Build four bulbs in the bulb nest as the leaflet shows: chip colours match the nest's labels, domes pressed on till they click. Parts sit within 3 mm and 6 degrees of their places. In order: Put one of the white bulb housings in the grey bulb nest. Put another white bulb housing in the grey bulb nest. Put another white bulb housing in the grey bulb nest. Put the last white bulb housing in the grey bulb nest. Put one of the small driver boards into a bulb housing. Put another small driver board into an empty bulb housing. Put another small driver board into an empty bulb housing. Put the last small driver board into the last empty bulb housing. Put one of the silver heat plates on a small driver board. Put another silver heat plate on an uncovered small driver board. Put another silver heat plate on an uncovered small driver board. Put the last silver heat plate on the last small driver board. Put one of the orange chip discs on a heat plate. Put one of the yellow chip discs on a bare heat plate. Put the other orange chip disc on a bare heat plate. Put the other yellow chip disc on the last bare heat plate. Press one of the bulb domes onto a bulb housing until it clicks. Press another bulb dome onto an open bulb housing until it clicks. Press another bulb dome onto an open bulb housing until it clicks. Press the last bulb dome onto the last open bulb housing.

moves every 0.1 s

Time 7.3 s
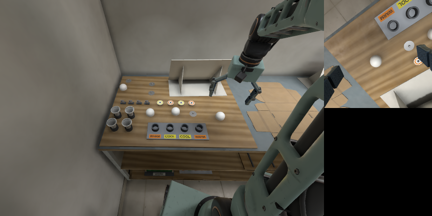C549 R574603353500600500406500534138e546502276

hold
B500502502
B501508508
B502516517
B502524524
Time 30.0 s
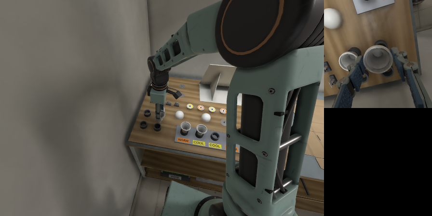C549 R501630357500600501480501402053e531511293

R540472501
R545479500
R547484498
R548489495
R549492494
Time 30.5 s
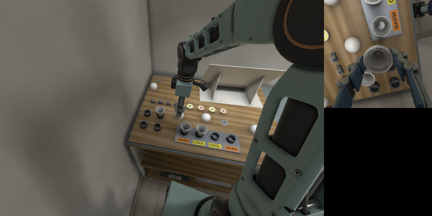C549 R526620355500600500480500402053e540505282

R549495492
R550497490
R549500488
R548504486
R547509485
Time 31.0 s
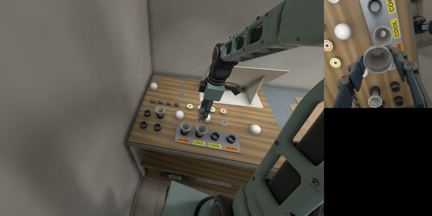C549 R553621348500600500480500402053e547502276

R545514484
R541521484
R535527484
R525528488
R515526493e505506514
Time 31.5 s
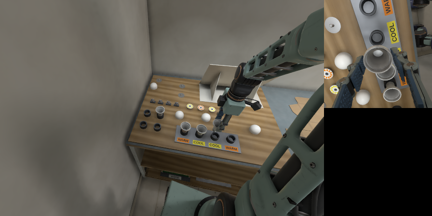C549 R572634341500600500480500402053e553504278

R507521496
R503514498
R501506499
R500502500
hold
hold
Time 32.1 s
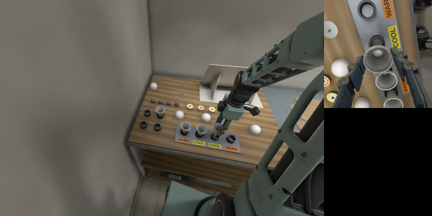C549 R573639340500600500480500402053e554506282

R504502500
R507506500
R505509500
R502511500
R501513499
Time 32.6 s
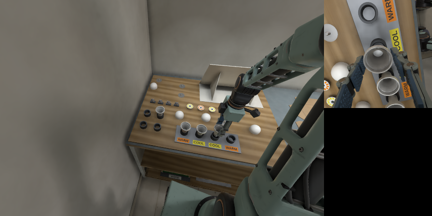C549 R575643340500600500480500402053e556507285

R501515500
R500512500
R499507500
R500502500
hold
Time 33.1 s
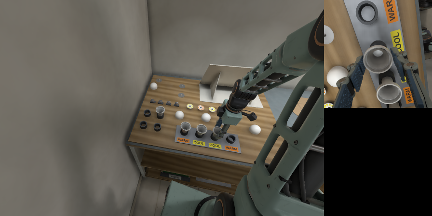C549 R575648340500600500480500402053e557509288

R500500500
hold
R500500500500500500511
R500500500
hold
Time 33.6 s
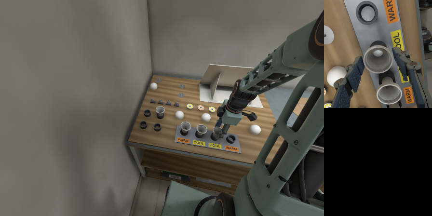C549 R575648340500600500480500402060e557509288

hold
R500499500
R500494500
R499488501
R493483504
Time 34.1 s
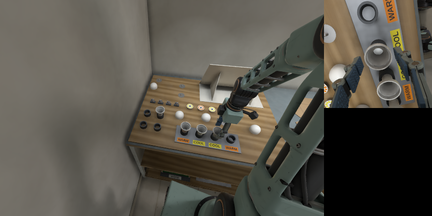C549 R575644340500600500480500402065e557508287

R483481508500500500505
R470486515
R458492521
R453497524
R452499524
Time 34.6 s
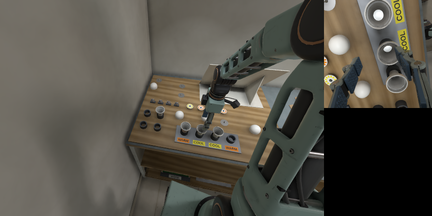C549 R555639350501600500480500402070e550507287

R452500524
R452500524
R452501524500500501500
R452502525
R453503524
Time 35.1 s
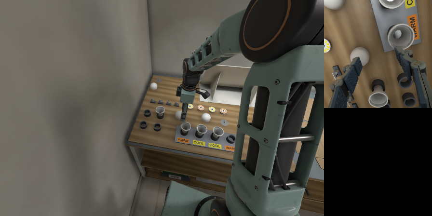C549 R528639364500600499480499402070e540512297

R452504524e477514519
R453505524
R455505523
R461506520
R469506515
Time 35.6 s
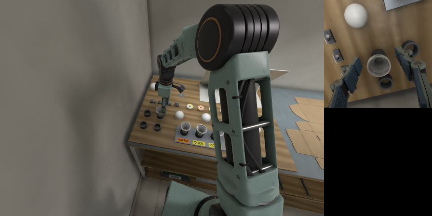C549 R505642376500600499480499402070e529522307

R478505510
R487503507
R494501504
hold
hold
